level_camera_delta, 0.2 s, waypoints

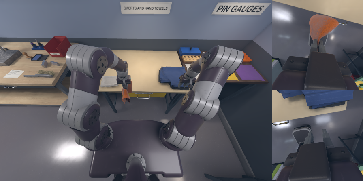R 385 626 444, 4 100 7, 100 -4 1, 34. L -86 597 408, 1 100 1, 100 -1 1, 8. Base. Head 0 58. Camera 1596, 0 85 53, 100 0 0

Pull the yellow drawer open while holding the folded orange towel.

R499501503500500500500 L500501503499500499496 B500500500 E500500
